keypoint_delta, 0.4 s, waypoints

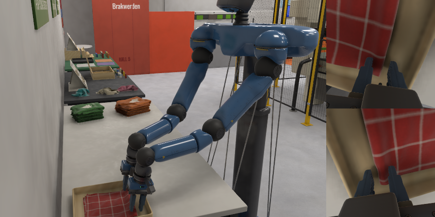R -156 762 1192, -19 98 -6, -94 -20 -29, 28. L -111 764 1049, -19 98 -6, 94 20 29, 28. Base. Camera 800, 0 31 95, 100 0 0

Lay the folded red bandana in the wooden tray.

R505472501501500503493498500 L504471502503502500495500498 B500500500
